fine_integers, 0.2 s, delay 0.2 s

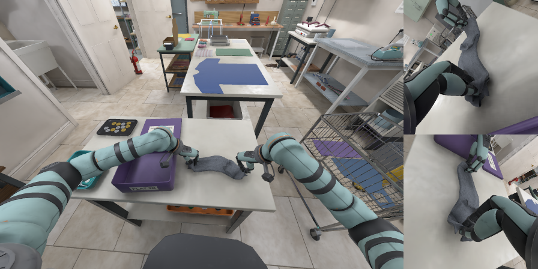R 407 -125 56, -7 -9 -99, 58 81 -12, 0, tips 13 24 104, 16 36 103, 4 36 104. L 438 88 19, 0 0 -100, -31 95 0, 0, tips 14 -34 106, 18 -49 106, 4 -44 108. Base. Head 6 41. Camera 124 7 544, 68 7 -73, 10 -100 -1
40729,-12483,5563,-9525,-29457,1737,0,1274,2391,10401,1566,3643,10328,429,3597,10397,43838,8784,1883,4974,-31005,51,6,1367,-3393,10606,1803,-4904,10600,388,-4413,10753,0,0,0,987,7199

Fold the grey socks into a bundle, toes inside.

43267,-8578,5941,-9011,-27741,6696,0,1372,3278,10178,1619,3125,10090,428,3507,10318,43873,8865,1830,4972,-30997,67,40,1342,-5117,9996,1723,-3955,10270,415,-3522,10327,1,12,0,989,7199
